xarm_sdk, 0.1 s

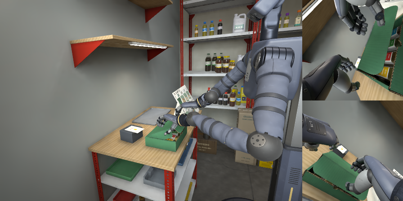R 465 37 166, 36 -3 -93, 93 -4 37, 44, tips 15 17 124, 21 77 125, 4 77 125, -13 77 122, -28 79 109. L 539 177 141, 63 3 -77, -61 64 -47, 44, tips 15 -17 125, 21 -75 125, 4 -76 126, -12 -77 122, -27 -79 109. Base. Camera 247 995 536, 39 -89 -25, -92 -39 -5
right.set_servo_cartesian([464.6, 36.9, 165.8, 158.5, 0.8, 87.1])
right.set_gripper_position(393)
right.move_thumb(15.5, 17.3, 124.1)
right.move_index(20.9, 76.7, 125.1)
right.move_middle(4.3, 76.6, 125.0)
right.move_ring(-12.6, 76.8, 121.7)
right.move_little(-27.6, 79.2, 109.2)
left.set_servo_cartesian([539.0, 177.3, 141.0, -148.6, 25.2, -121.9])
left.set_gripper_position(386)
left.move_thumb(15.1, -16.9, 124.6)
left.move_index(20.9, -75.1, 125.1)
left.move_middle(3.8, -75.9, 125.6)
left.move_ring(-12.4, -77.0, 121.6)
left.move_little(-27.5, -79.1, 109.3)
base.move(0.0, 0.0, 0.0)

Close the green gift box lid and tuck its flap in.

right.set_servo_cartesian([468.1, 38.6, 156.2, 164.2, 0.0, 87.1])
right.set_gripper_position(390)
right.move_thumb(15.3, 17.1, 124.1)
right.move_index(20.9, 76.8, 125.3)
right.move_middle(4.3, 76.5, 124.9)
right.move_ring(-12.6, 76.5, 121.9)
right.move_little(-27.7, 79.1, 109.2)
left.set_servo_cartesian([566.1, 186.2, 144.1, -159.9, 29.2, -120.5])
left.set_gripper_position(389)
left.move_thumb(15.0, -16.9, 124.5)
left.move_index(20.9, -75.8, 125.8)
left.move_ring(-12.4, -77.3, 121.5)
left.move_little(-27.3, -78.4, 109.3)
